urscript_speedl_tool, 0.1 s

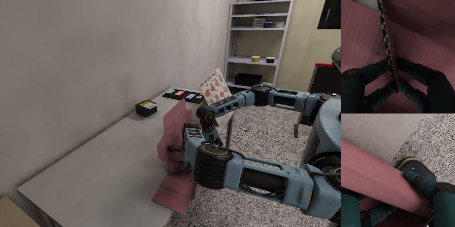R 189 652 788, 22 98 3, 97 -22 12, 14, tips 17 -17 127, 19 14 129, -19 16 130, -19 0 121. L 36 662 661, -12 99 3, 10 -1 100, 0, tips 19 2 128, 19 -10 129, -19 -5 129, -19 5 129. Base. Camera 1501, -2 48 88, 100 5 0

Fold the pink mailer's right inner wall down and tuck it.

speedl(in_tool([0.001, 0.006, -0.024, 0.58, -0.01, 0.00]), a=5) # right
rq_move(254) # right
set_thumb([0.000, 0.000, 0.000]) # right
set_index([0.000, 0.000, 0.000]) # right
set_middle([0.000, 0.000, 0.000]) # right
set_ring([0.000, 0.000, 0.000]) # right
speedl(in_tool([0.000, 0.000, 0.000, 0.00, 0.00, 0.00]), a=5) # left
rq_move(255) # left
set_thumb([0.000, 0.000, 0.000]) # left
set_index([0.000, 0.000, 0.000]) # left
set_middle([0.000, 0.000, 0.000]) # left
set_ring([0.000, 0.000, 0.000]) # left
set_base([0.000, 0.000, 0.00])
